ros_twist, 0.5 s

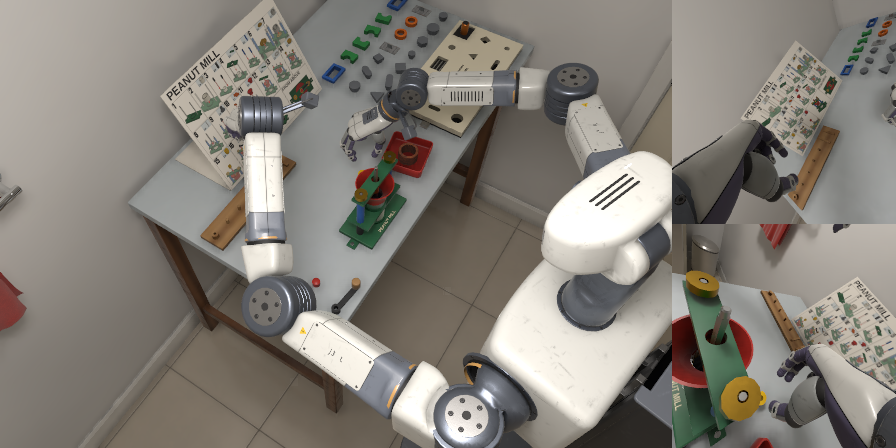R 655 -204 114, 0 0 -100, 67 74 0, 36, tips 15 21 125, 24 72 125, 6 72 125, -10 41 66, -21 39 60. L 729 38 302, 0 1 -100, -94 33 0, 15, tips 15 -25 125, 15 -68 125, 6 -43 74, -10 -40 66, -21 -40 59. Base. Camera 45 480 1268, 38 -36 -85, -71 -70 -2

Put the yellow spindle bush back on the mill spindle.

right_twist: {linear: {x: 0.004, y: -0.005, z: -0.089}, angular: {x: 0.00, y: 0.00, z: 0.56}}
right_gripper: {position: 0.035}
right_thumb: {thumb_x: 0.000, thumb_y: 0.000, thumb_z: 0.000}
right_index: {index_x: 0.000, index_y: 0.000, index_z: 0.000}
right_middle: {middle_x: 0.000, middle_y: 0.000, middle_z: 0.000}
right_ring: {ring_x: 0.000, ring_y: 0.000, ring_z: 0.000}
right_little: {little_x: 0.000, little_y: 0.000, little_z: 0.000}
left_twist: {linear: {x: 0.000, y: 0.000, z: 0.000}, angular: {x: 0.00, y: 0.00, z: 0.00}}
left_gripper: {position: 0.016}
left_thumb: {thumb_x: 0.000, thumb_y: 0.000, thumb_z: 0.000}
left_index: {index_x: 0.000, index_y: 0.000, index_z: 0.000}
left_middle: {middle_x: 0.000, middle_y: 0.000, middle_z: 0.000}
left_ring: {ring_x: 0.000, ring_y: 0.000, ring_z: 0.000}
left_little: {little_x: 0.000, little_y: 0.000, little_z: 0.000}
cmd_vel: {linear: {x: 0.000, y: 0.000}, angular: {z: 0.000}}
